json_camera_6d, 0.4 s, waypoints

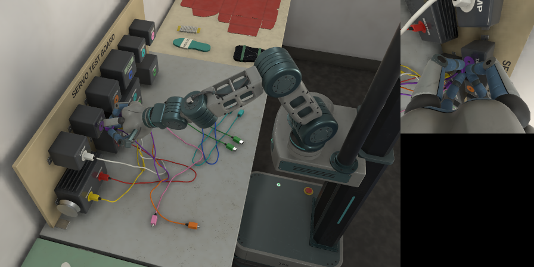R -272 -27 1176, -80 10 59, -9 -99 5, 10, tips 0 -20 155, 7 0 150, 0 9 150, -18 0 155. Base. Camera 1932, 1 -65 -76
{"arm": {"position": [-0.272, -0.027, 1.176], "rotation": [-0.588, 0.011, -0.809, -0.090, -0.995, 0.052], "gripper": 0.010, "thumb": [0.000, -0.020, 0.155], "index": [0.007, 0.000, 0.150], "middle": [0.000, 0.009, 0.150], "ring": [-0.018, 0.000, 0.155]}, "base": [0.000, 0.000, 0.000]}

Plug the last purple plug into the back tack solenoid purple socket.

{"arm": {"position": [-0.280, -0.029, 1.178], "rotation": [-0.583, 0.001, -0.812, -0.085, -0.995, 0.060], "gripper": 0.000, "thumb": [0.000, 0.013, 0.132], "index": [-0.026, 0.000, 0.118], "middle": [0.000, -0.025, 0.119], "ring": [0.027, 0.000, 0.115]}, "base": [0.000, 0.000, 0.000]}
